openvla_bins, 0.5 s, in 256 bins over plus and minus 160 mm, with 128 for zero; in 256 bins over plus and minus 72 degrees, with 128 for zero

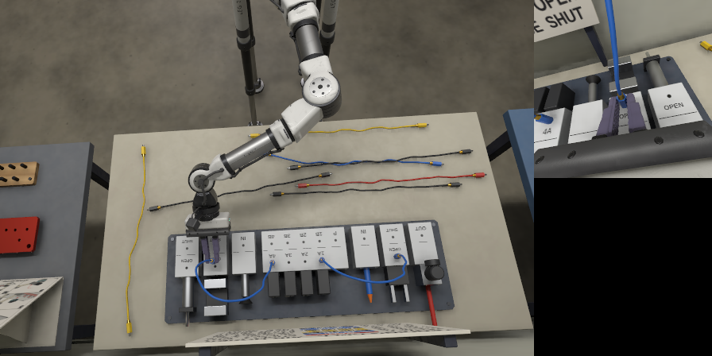R -147 214 1004, 7 96 27, -100 6 4, 14. Base. Camera 1110, -4 -33 -94

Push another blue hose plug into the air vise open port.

128 129 128 128 128 128 0 128 128 128
